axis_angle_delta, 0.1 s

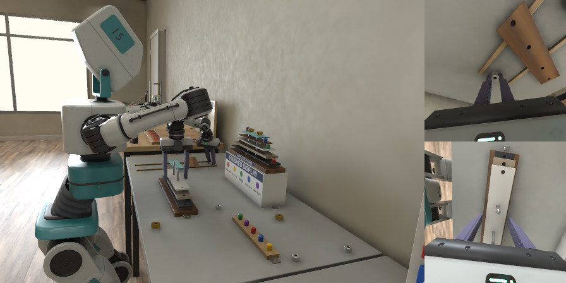R 348 -62 88, 0 0 -100, 100 -9 0, 74. L 699 339 19, 32 26 -91, -64 77 0, 21. Base. Camera -3 -1174 477, 41 89 -20, 91 -41 4

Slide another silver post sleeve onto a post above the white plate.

right position: 0.1 -0.8 1.9; rotation: 0.00 0.00 -1.00 0.8
left position: -0.4 -0.4 2.3; rotation: 0.01 -0.01 -1.00 0.3; gripper: 0.0
base: 0.0 0.0 0.0
